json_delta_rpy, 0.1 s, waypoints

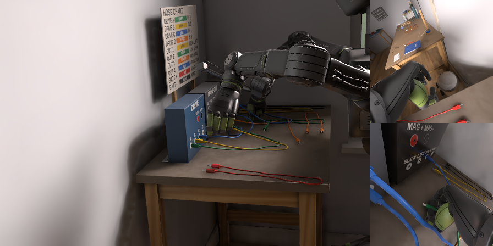R 482 -272 -3, 18 3 -98, 16 -99 0, 1, tips 18 34 106, 19 55 108, 7 44 64, -10 41 58, -21 40 53. L 468 365 138, 24 0 -97, 0 -100 0, 9, tips 17 -30 107, 18 -64 108, 6 -43 74, -10 -40 66, -21 -40 60. Base. Camera 136 1535 504, 32 -91 -26, -95 -31 -7

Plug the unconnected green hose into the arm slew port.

{"right": {"position": {"x": 0.0, "y": 0.0, "z": -0.2}, "grip": 0.00, "thumb": {"thumb_x": 1.0, "thumb_y": 10.8, "thumb_z": -5.8}, "index": {"index_x": 2.4, "index_y": -13.5, "index_z": -8.1}, "middle": {"middle_x": 0.0, "middle_y": 0.0, "middle_z": 0.6}, "ring": {"ring_x": -0.1, "ring_y": 0.2, "ring_z": -0.2}, "little": {"little_x": 0.4, "little_y": -0.1, "little_z": 0.4}}, "left": {"position": {"x": 0.1, "y": 0.6, "z": -0.1}, "rotation": {"roll": -0.2, "pitch": 0.0, "yaw": 0.0}, "grip": 0.10, "thumb": {"thumb_x": 0.0, "thumb_y": 0.1, "thumb_z": 0.0}, "index": {"index_x": -0.2, "index_y": 0.3, "index_z": -0.1}, "middle": {"middle_x": 0.0, "middle_y": -0.1, "middle_z": 0.2}, "ring": {"ring_x": 0.0, "ring_y": 0.0, "ring_z": -0.4}, "little": {"little_x": 0.2, "little_y": 0.0, "little_z": 0.1}}, "base": {"forward": 0.4, "left": -0.3, "turn_left": 0.0}}
